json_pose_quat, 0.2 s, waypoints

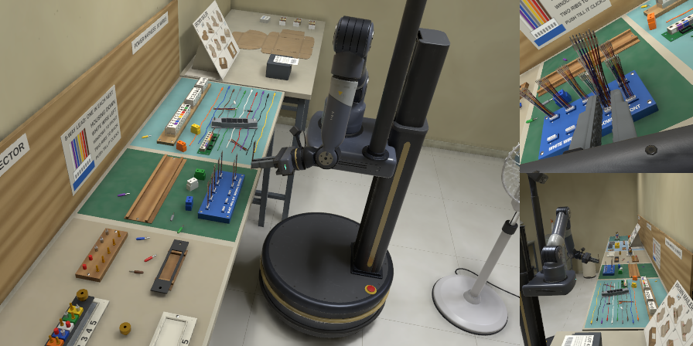R 312 333 111, 94 -5 -34, -12 -98 -17, 13. Base. Camera 165 1489 922, 9 -80 -59, -98 -17 8
{"arm": {"position": [0.312, 0.333, 0.111], "rotation": [0.036, -0.814, 0.099, -0.571], "gripper": 0.013}, "base": [0.000, 0.000, 0.000]}

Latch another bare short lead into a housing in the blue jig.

{"arm": {"position": [0.354, 0.391, 0.065], "rotation": [0.011, -0.812, 0.017, -0.583], "gripper": 0.000}}
